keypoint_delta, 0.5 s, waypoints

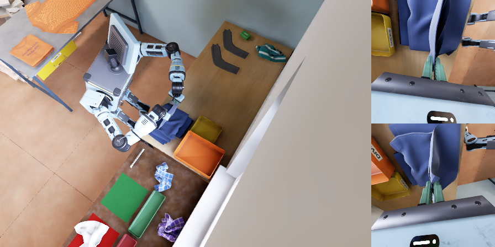R -194 1515 703, 9 96 27, -86 -6 51, 6. L -118 1515 820, -10 99 -2, -79 -7 61, 6. Base. Camera 1725, -3 92 39, 100 3 0

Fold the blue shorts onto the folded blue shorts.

R545548471484499509492498504 L544549473494497502487499509 B500500500
